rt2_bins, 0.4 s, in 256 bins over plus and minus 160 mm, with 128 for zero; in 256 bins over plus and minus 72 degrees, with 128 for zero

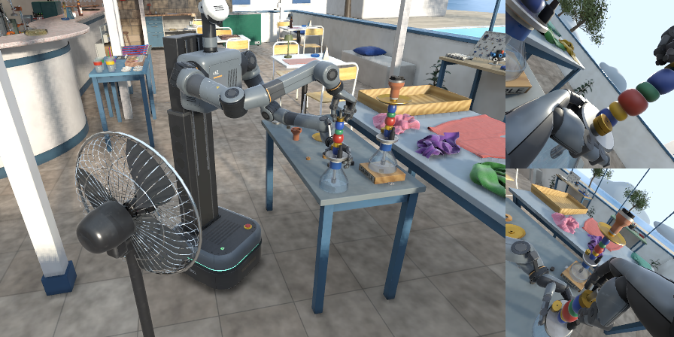R 655 72 1022, -7 3 -100, 57 82 -1, 34, tips 16 20 123, 26 70 124, 6 70 124, -13 40 61. L 647 81 843, 7 -99 -9, -99 -8 11, 80, tips 19 -1 126, 29 -105 124, 6 -88 125, -17 -97 121. Base. Camera 1142 -1258 1492, -51 73 -45, 83 56 -1

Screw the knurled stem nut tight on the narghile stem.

0 127 129 129 129 128 180 188 129 132 128 128 123 128 128 124 128 128 128 132 128 128 128 128 128 128 83 128 128 128 128 128 128 128 128 128 128 128 128 128 128 128
